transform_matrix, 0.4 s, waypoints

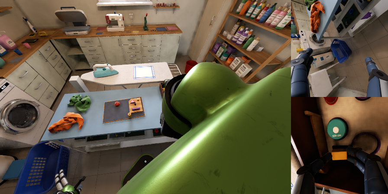R 420 -756 42, 19 -17 -97, -72 65 -25, 34, tips 0 -26 145, 12 25 146, -12 25 146. L 368 250 142, 72 8 -69, -69 -7 -72, 126, tips 0 75 145, 12 -74 147, -12 -74 147. Base. Head -48 52. Camera 82 -58 855, 41 -46 -79, -74 -67 0
right matrix: -0.669 -0.719 0.188 0.420 -0.744 0.647 -0.168 -0.756 -0.001 -0.252 -0.968 0.042; gripper: 0.034; thumb: 0.000 -0.026 0.145; index: 0.012 0.025 0.146; middle: -0.012 0.025 0.146
left matrix: 0.106 -0.688 0.718 0.368 -0.994 -0.069 0.081 0.250 -0.006 -0.722 -0.691 0.142; gripper: 0.126; thumb: 0.000 0.075 0.145; index: 0.012 -0.074 0.147; middle: -0.012 -0.074 0.147
base: 0.000 0.000 0.000
head: -0.838 0.909

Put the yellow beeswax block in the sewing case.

right matrix: -0.669 -0.720 0.188 0.419 -0.744 0.647 -0.168 -0.756 -0.001 -0.252 -0.968 0.037; gripper: 0.039; thumb: 0.000 -0.029 0.145; index: 0.012 0.028 0.146; middle: -0.012 0.028 0.146
left matrix: 0.106 -0.688 0.718 0.368 -0.994 -0.070 0.080 0.250 -0.005 -0.723 -0.691 0.142
